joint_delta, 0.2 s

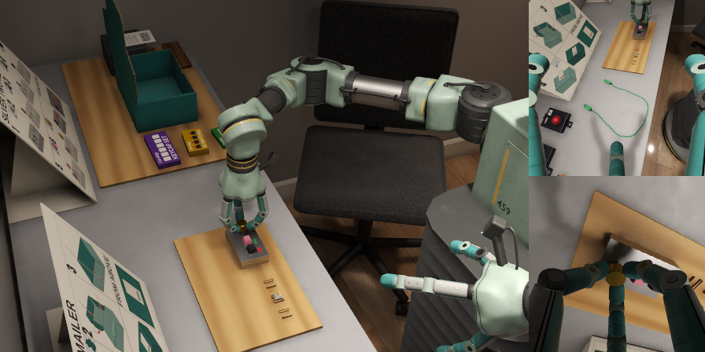R joints 83 53 -75 97 -135 121 98, 513 -323 62, 2 1 -100, 12 99 1, 18, tips 0 -18 146, 13 8 147, -15 8 147. L joints 74 50 -19 116 -108 110 -107, 439 184 343, 33 -76 -56, -82 -53 24, 142, tips 0 82 147, 71 -41 147, -71 -41 147. Torso joints 255. Base. Camera 887 660 1040, -31 -71 -63, -92 39 0

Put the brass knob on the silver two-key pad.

R491500501498499492502485t500504498i495496498m506498497 B500500500
